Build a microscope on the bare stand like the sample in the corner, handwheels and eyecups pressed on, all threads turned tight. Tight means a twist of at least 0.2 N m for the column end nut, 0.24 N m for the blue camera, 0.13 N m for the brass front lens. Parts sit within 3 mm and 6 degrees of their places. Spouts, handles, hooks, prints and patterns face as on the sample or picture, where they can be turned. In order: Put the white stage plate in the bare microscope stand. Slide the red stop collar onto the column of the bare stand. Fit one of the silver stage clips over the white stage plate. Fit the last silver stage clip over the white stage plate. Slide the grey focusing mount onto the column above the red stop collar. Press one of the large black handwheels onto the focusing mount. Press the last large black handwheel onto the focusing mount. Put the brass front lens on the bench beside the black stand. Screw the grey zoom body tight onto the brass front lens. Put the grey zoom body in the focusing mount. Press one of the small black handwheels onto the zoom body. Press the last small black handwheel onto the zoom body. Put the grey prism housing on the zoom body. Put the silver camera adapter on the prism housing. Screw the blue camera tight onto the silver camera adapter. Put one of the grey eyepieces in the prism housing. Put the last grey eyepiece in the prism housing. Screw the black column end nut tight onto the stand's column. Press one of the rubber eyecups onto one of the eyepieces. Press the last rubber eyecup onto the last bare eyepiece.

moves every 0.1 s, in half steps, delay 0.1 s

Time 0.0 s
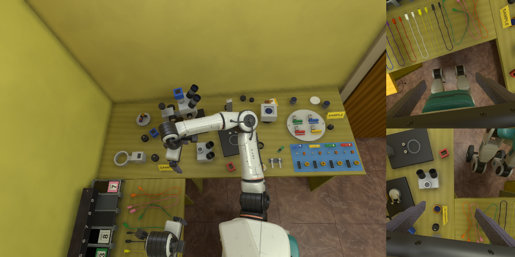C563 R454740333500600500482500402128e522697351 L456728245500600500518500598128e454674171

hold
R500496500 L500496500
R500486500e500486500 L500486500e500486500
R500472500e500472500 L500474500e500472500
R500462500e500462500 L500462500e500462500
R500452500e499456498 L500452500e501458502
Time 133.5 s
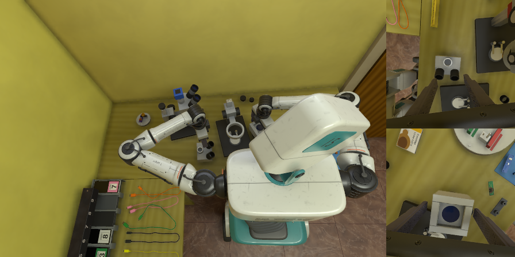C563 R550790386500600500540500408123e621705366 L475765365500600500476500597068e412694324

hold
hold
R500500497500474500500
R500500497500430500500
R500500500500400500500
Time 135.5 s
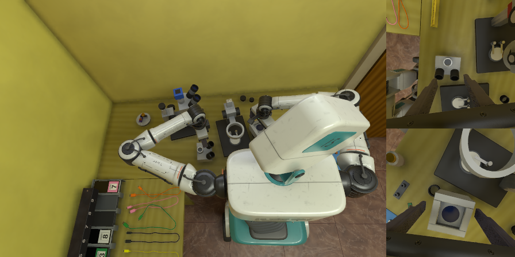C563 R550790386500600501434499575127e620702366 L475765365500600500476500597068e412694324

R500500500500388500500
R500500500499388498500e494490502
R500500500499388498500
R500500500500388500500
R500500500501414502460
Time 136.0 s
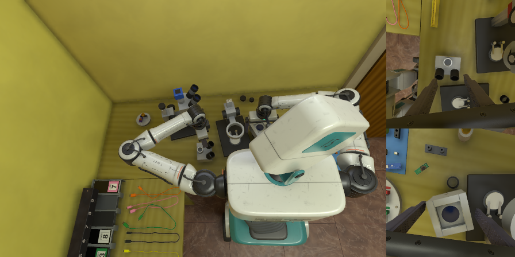C563 R550790386500600500402500478127e620700366 L475765365500600500476500597068e412694324

R500500500500458500460
R500500500500490500460
R500500500500500500500
R500500500
R500500500500500500460
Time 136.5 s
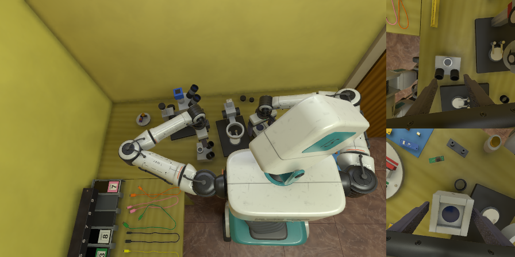C563 R551790386500600500408500460089e620700366 L475765365500600500476500597068e412694324

R500500500500500500460
R500500500500500500460
R500500500500500500490
R500500500500500500490
R500500500500500500490
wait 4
R500504500500548500500
R500506500500596500500
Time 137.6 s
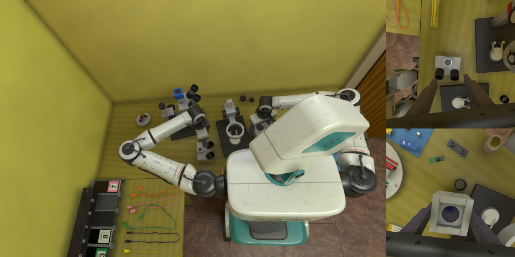C563 R550790386500600501403500474083e620701366 L475765365500600500476500597068e412694324

R501508502500612500500
R501508502500612500500
R501508502500612500500
R503508500500614500500e496502501
R503508500500614500500
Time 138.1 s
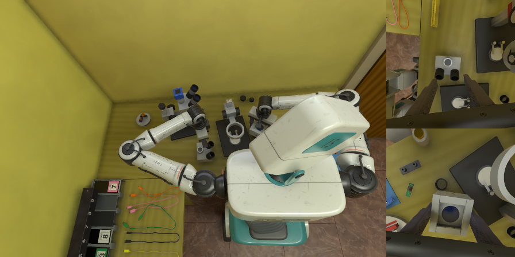C563 R550790387500600501430500572083e620701366 L475765365500600500476500597068e412694324

R503508500500614500500
R502508499500614500500
R502508499500614500500
R502508499500612500500
R502508499500612500500
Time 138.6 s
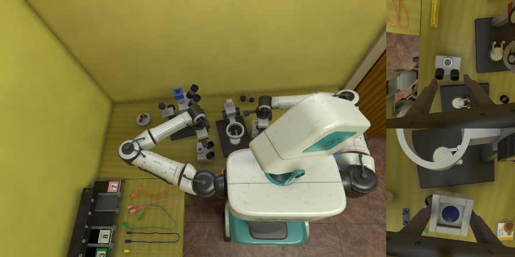C563 R550790387501600500529500596083e620703366 L475765365500600500476500597068e412693324

R502508499500614500500e500502500
R502508499500614500500
R502508499500614500500
R502508499500614500500
R502508499500612500500
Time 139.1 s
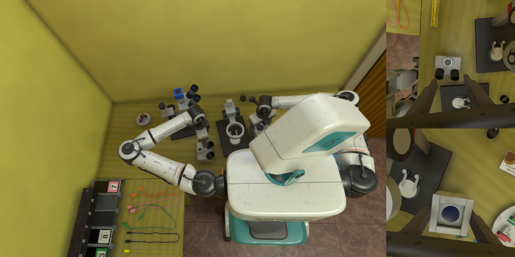C563 R550790387500600500598500520083e620704366 L475765365500600500476500597068e412693324

R502508499500612500500
R502508499500614500500
R502506499500614500500e500504500
R502504499500614500500
R500500497500606500500
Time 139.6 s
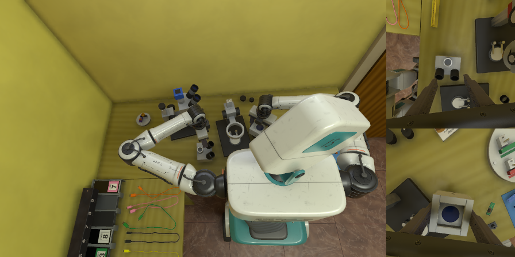C563 R551790387500600500565500424083e621705366 L475765365500600500476500597068e412694324

R500500497500566500500
R500500500
hold
R500500500500500500500
R500500500500500500540
R500500500500500500540
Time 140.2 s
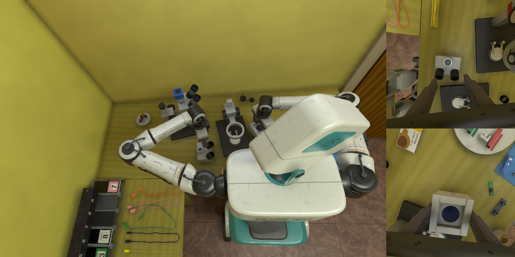C563 R551791386500600500540500408083e621706365 L475765365500600500476500597068e412694324

R500500500500500500540
R500500500500500500533
hold
hold
R500500500500492500500
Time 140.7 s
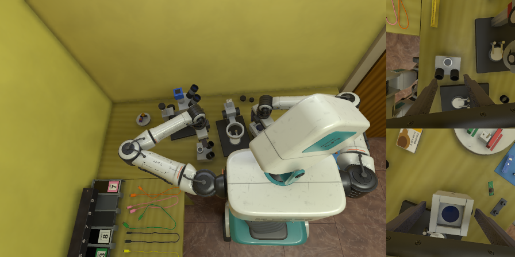C563 R551790386500600500540500408127e621706365 L475765365500600500476500597068e412694324

R500500500500452500500
R499500498500410500500
R499500498500392500500
R502500499500388500500
R502500499500388500500
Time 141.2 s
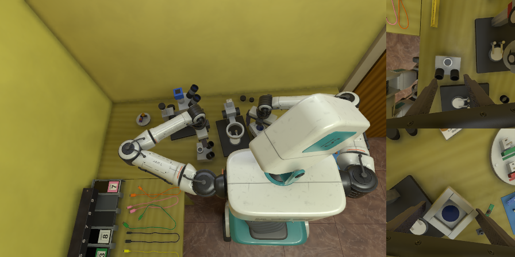C563 R551790386500600499593500463127e620705366 L475765365500600500476500597068e412694324

R500500500500388500500e498488501
R498500501500386500500
R500500503500386500500
R502502499500388500500
R502500499500388500500
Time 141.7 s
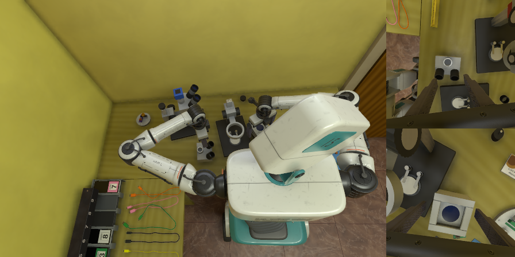C563 R551791386501600500577500564127e620703366 L475765365500600500476500597068e412694324

R501500502500388500500
R500500503500388500500
R500500500500388500500
R499500498498388501500
R500500500500388500500
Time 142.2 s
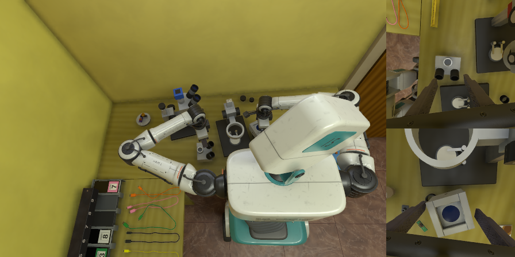C563 R551791386500600500481500598127e620702366 L475765365500600500476500597068e412694324

R500500503500388500500e500492500
R498500501500388500500
R500500500500388500500
R500500500500386500500
R500500500500388500500
